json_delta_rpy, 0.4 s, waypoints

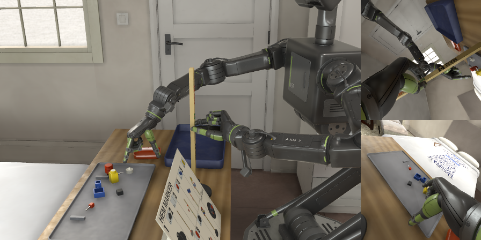R 641 46 93, -2 24 -97, 98 22 3, 71, tips 15 -12 123, 15 105 124, 6 43 75, -10 40 67, -22 39 60. L 470 166 236, 90 -44 0, 44 90 -3, 9, tips 15 -34 124, 23 -58 126, 6 -58 125, -10 -43 56, -22 -42 51. Base. Camera 671 1340 712, -12 -93 -35, -99 14 -3

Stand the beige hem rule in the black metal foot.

{"right": {"position": {"x": -0.1, "y": 0.3, "z": 0.0}, "thumb": {"thumb_x": -0.2, "thumb_y": 0.3, "thumb_z": 0.1}, "index": {"index_x": 0.8, "index_y": 0.5, "index_z": 0.4}, "middle": {"middle_x": 0.0, "middle_y": 0.0, "middle_z": -0.1}, "ring": {"ring_x": 0.0, "ring_y": 0.0, "ring_z": -0.1}, "little": {"little_x": 0.0, "little_y": 0.4, "little_z": 0.7}}, "left": {"position": {"x": -1.5, "y": 2.7, "z": -5.6}, "rotation": {"roll": 0.0, "pitch": -0.1, "yaw": -0.5}, "grip": 0.00, "thumb": {"thumb_x": 1.2, "thumb_y": -9.2, "thumb_z": -2.9}, "index": {"index_x": -1.0, "index_y": 5.8, "index_z": -1.9}, "middle": {"middle_x": -0.4, "middle_y": 2.9, "middle_z": -0.9}, "ring": {"ring_x": -0.3, "ring_y": 0.5, "ring_z": 0.1}, "little": {"little_x": 0.6, "little_y": 0.8, "little_z": 0.7}}}
